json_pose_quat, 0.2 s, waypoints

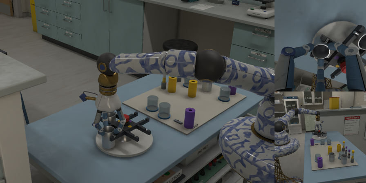R 492 407 89, 1 0 -100, 1 -100 0, 40, tips 0 -26 146, 26 15 146, -24 15 146. Base. Camera -310 1124 764, 61 -66 -44, -72 -69 3
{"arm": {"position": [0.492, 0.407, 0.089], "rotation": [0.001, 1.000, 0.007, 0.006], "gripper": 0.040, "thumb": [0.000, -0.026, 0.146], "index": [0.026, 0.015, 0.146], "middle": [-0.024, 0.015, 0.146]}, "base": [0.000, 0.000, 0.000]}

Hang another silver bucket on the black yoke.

{"arm": {"gripper": 0.028, "thumb": [0.000, -0.027, 0.146]}}
